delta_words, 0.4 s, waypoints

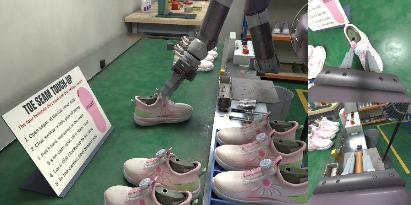R 451 401 1110, 24 41 88, 97 -2 -26, 22. L 47 409 877, -59 79 -17, 35 44 83, 36. Base. Camera 512, 0 46 89, 100 0 0

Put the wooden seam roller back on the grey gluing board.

R right 1 tipaway 0 close 10 L right 8 up 12 away 2 tipaway 18 ccw 25 tipleft 5 B500500500
